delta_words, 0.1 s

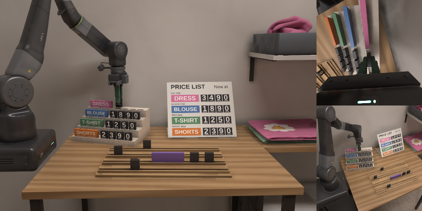R -182 267 1415, 0 100 0, 29 0 96, 11. Base. Camera 1225, 0 20 98, 100 1 0

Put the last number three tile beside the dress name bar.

R left 3 down 2 away 1 close 11 B500500500
